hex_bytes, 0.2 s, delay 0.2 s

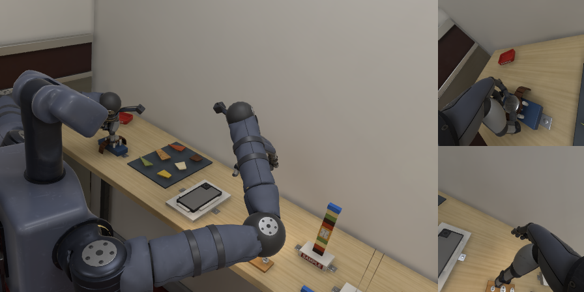R 200 641 1028, 0 100 0, 77 0 63, 96, tips 15 -12 123, 21 106 124, 4 106 125, -13 107 122, -28 104 102. L -265 812 1370, 1 100 0, 22 0 -98, 21, tips 16 -22 106, 17 -71 107, 6 -45 63, -10 -43 56, -22 -42 51. Camera 855, 8 49 87, 99 -16 0

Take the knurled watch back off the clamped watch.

8008008008008008000008008008008008008008008008008008008008008008007C97D376D800800800F0A800800800800800800800800800800800800800800800
